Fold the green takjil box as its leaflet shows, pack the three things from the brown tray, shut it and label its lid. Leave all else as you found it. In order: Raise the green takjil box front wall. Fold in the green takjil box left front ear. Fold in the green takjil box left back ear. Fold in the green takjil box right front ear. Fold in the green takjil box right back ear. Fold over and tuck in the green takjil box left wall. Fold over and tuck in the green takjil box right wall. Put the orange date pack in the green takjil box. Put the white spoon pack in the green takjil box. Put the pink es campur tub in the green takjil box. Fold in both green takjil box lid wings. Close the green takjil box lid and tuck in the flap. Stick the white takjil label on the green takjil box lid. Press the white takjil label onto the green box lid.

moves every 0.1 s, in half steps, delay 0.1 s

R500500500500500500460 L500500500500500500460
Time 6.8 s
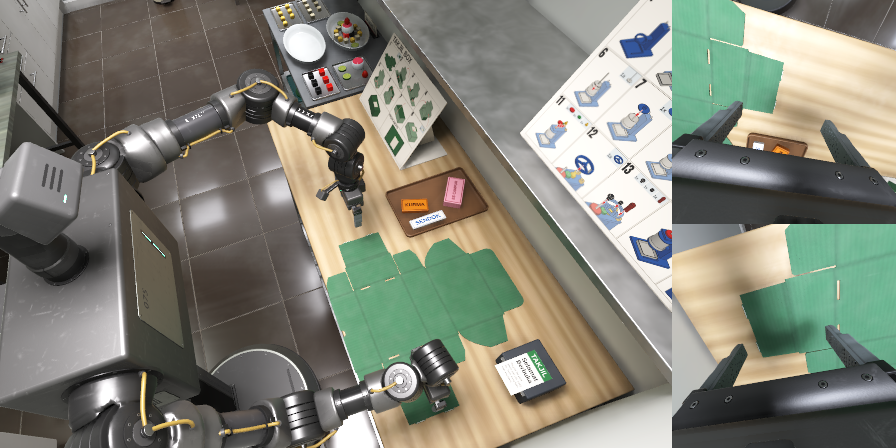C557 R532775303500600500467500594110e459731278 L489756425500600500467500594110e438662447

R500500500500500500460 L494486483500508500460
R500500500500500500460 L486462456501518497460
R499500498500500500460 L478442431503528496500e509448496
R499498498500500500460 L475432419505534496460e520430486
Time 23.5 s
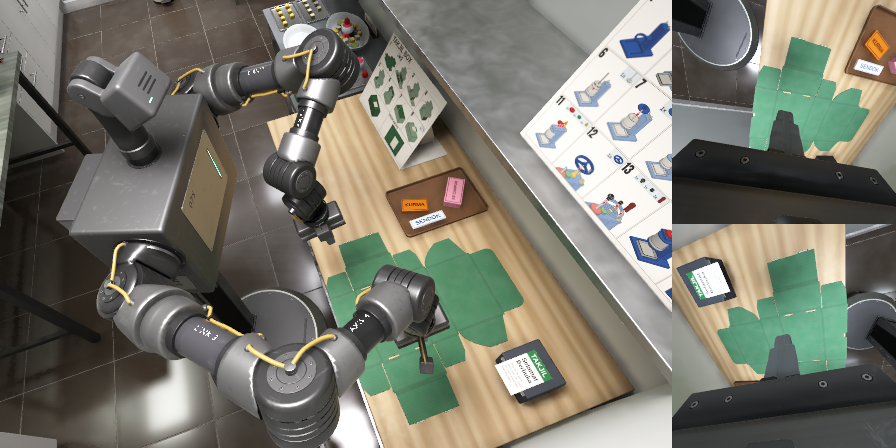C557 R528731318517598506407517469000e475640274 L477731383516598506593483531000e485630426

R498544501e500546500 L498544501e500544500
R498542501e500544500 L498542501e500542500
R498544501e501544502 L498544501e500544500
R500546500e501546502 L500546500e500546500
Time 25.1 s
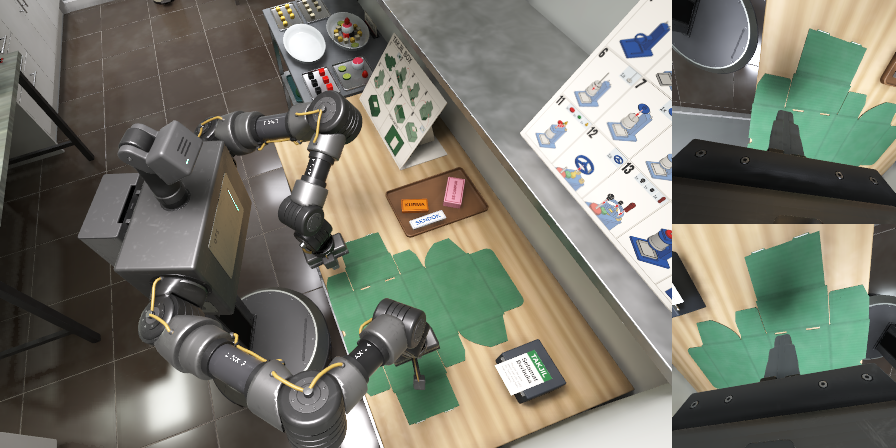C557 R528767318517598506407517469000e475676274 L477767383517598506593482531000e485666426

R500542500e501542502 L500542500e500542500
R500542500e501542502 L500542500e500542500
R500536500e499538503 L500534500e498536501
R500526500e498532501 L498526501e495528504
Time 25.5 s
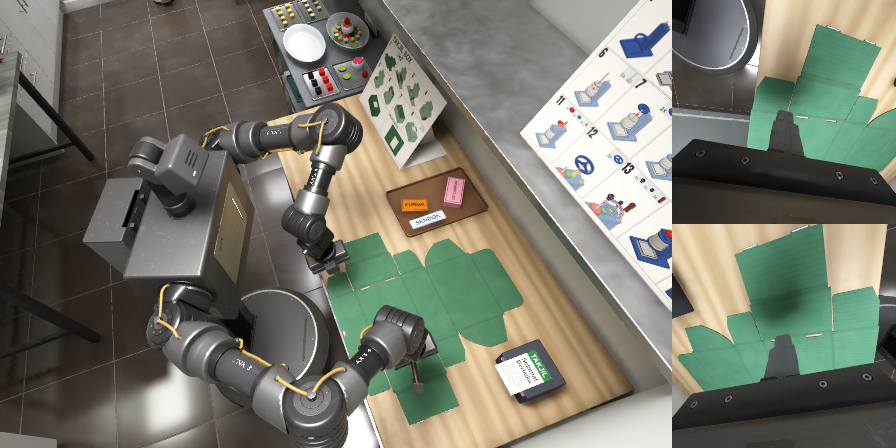C557 R528775317517598506407517469000e475684274 L477775383517598506593482531000e485674426

R498514501e498520501 L498516501
R498504501
hold
R500502500
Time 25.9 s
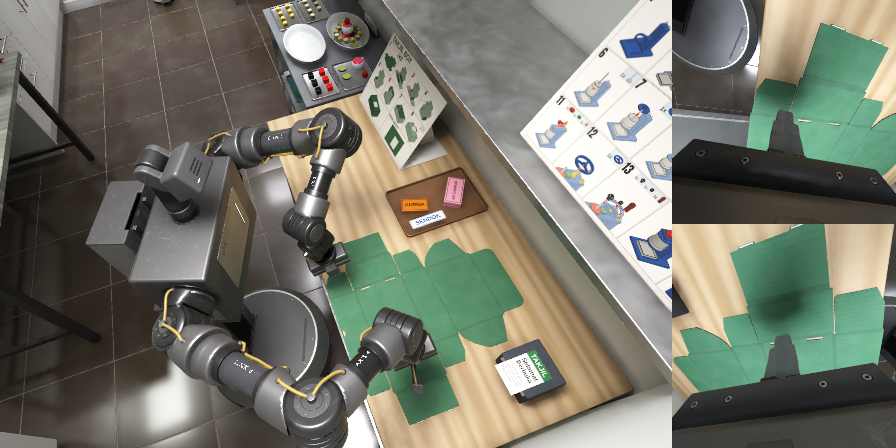C557 R528776318517598506407518469000e475687273 L477777383517598506593482531000e484676427

hold
hold
R500524500 L500524500
R498548501 L497548499
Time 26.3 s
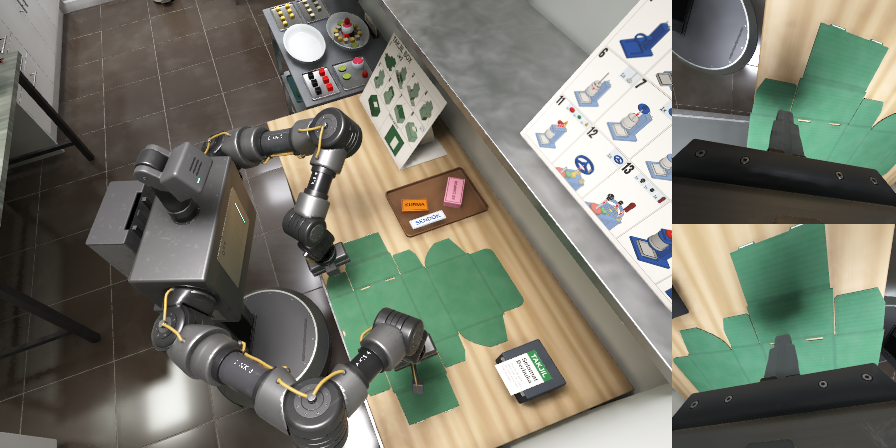C557 R528778318517598506407518469000e475688273 L477778383517598506593482531000e485678426

R500564500 L497562499
R503564501 L499562498
R501560502 L497558499
R497550504 L496550500
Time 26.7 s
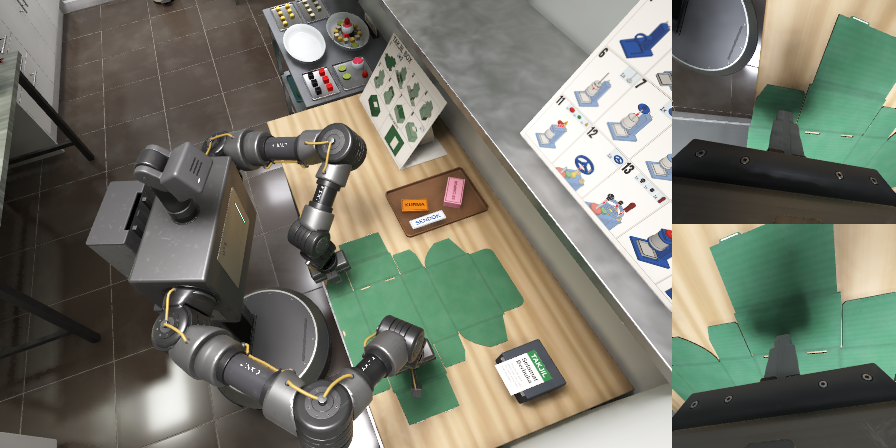C557 R528791318516598506407517469000e478696274 L476791382516598506593483531000e488688423

R498534501 L497534499
R497520499 L499520503
R487512501498504501500 L498510510498504501500
R476512505499508503500 L495510522498510501500
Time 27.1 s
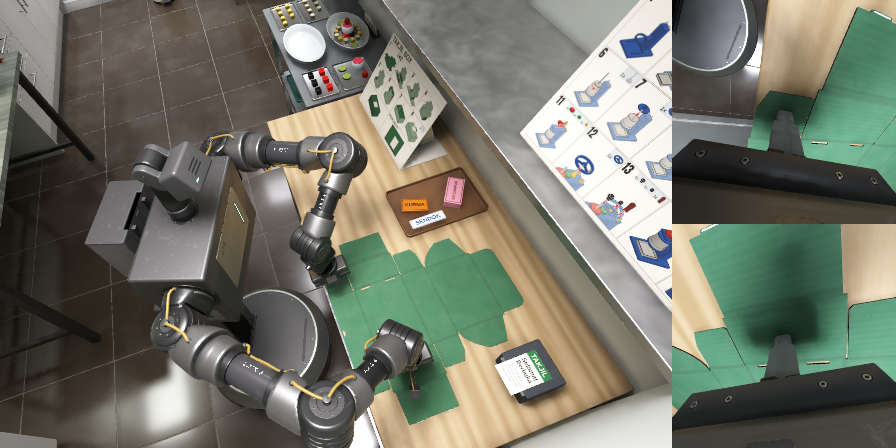C557 R527794318517598505406518470000e478699274 L476795382517598505593482531000e488692422

R460512510499512503500e498500496 L495510536501514502500
R451512514501516502500e495498494 L494512545503516501500
R445512515501518502500e497502493 L495512551503518501500e505500531
R446514517500518504500 L495512551503518501500
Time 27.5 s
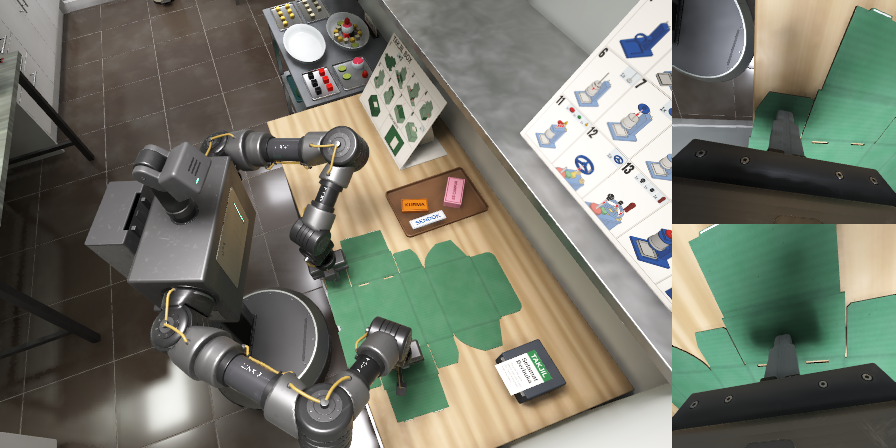C557 R520794320519598504404519480000e477697273 L475794388517598502596483521000e490691428

R451514514500514504500 L497512546503516501500
R462512513500510504500 L496510535503512501500
R483504506500502504500 L497502517503502501500
R503496505503494505500 L496492497503494501500
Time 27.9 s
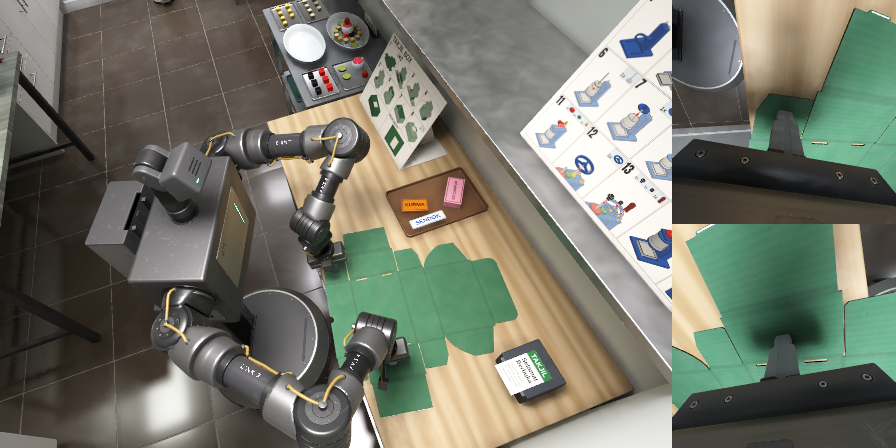C557 R513794322518598502403518486000e477697273 L474794394517598501598483514000e491690433

R510492526509492514500 L494478478
R505492553516492521500 L492466464502498504500
R495494569520494528500 L489474452499500507500
R492494572523494529500 L484488441498500510500
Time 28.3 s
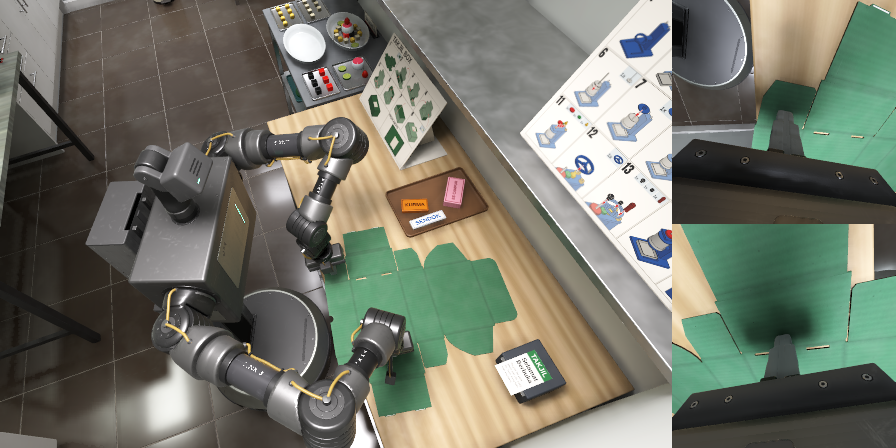C557 R514793331505599512402507483000e480698276 L472789388515599502598485516000e489686429

R495494573523494529500 L482498433498500510500
R496494568523494529500e520510539 L484498432498500510500
R495494569523496529500 L481498432498500510500
R495494569522496527500 L482498433498500510500e485504454
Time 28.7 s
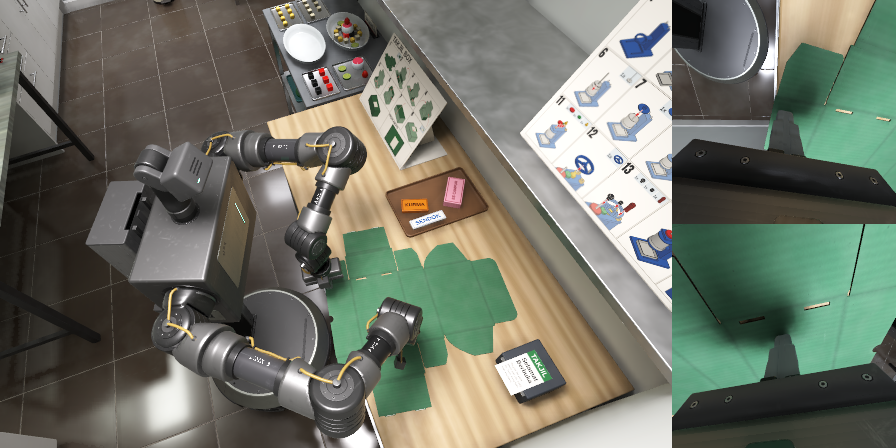C557 R513792345484595527403489478000e484701285 L469789374508600501598492516000e487688420

R494504558517496523500 L480500434498500510500
R495514542512496516500 L483500435497500508500
R498524523507498510500 L483514446499500507500
R499528507 L486526460498500505500
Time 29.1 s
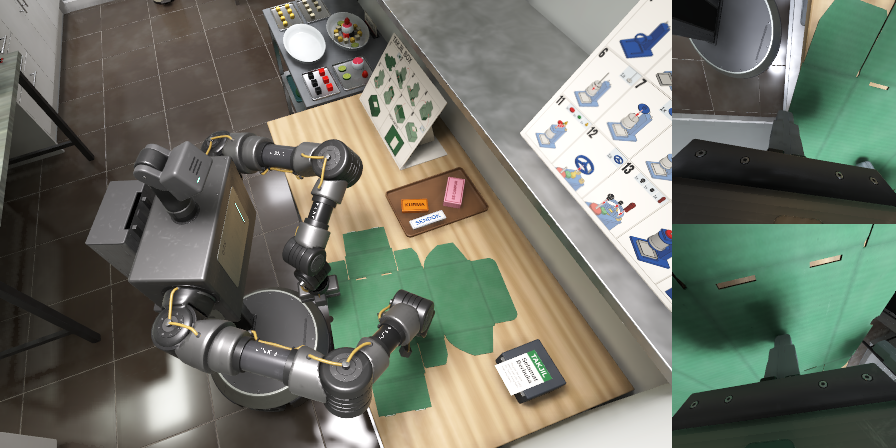C557 R512794354471589535406479475000e487706292 L465790362501600500599498516000e484690411

R500522500 L491524480
R500522500
hold
hold
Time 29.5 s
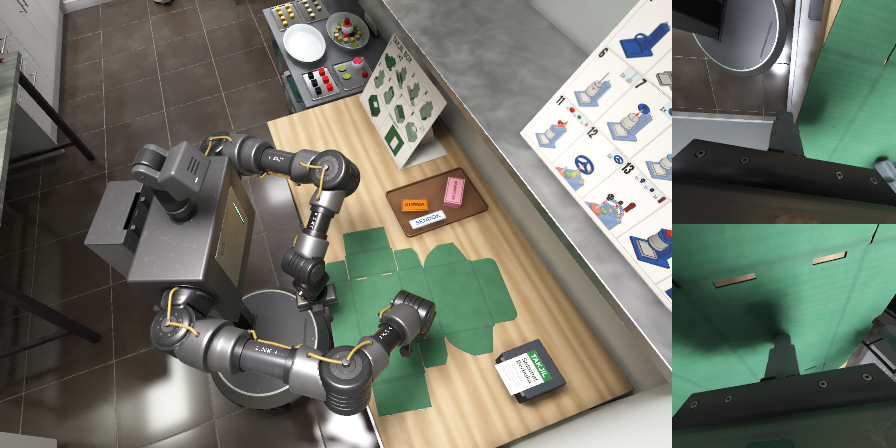C557 R512794354471589536406479474000e487707292 L463792359500600500599500516000e483693409

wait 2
L504500500
L507502501
L509502500
L506502499
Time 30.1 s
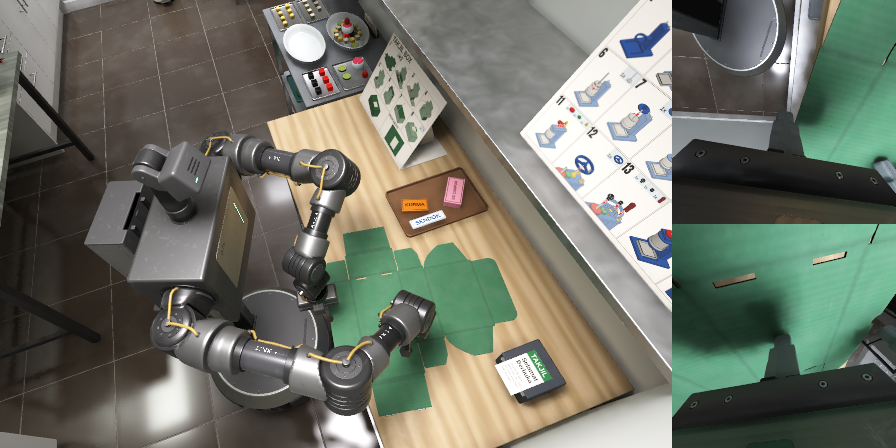C557 R512794354471589536406479474000e487707292 L464793359501600500599500516000e484693409

hold
hold
R500526500 L508510503
R500528500499502498500 L511520506501502502500
L515518504
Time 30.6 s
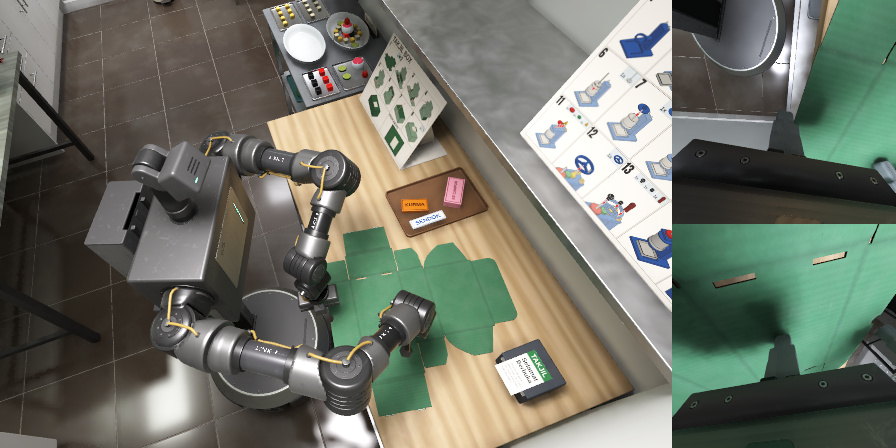C557 R512794354471589536405480475000e487707292 L465794360500600500599500516000e484695409

R500528500498502501500 L517510503
L516504501
L514502502
L514500502
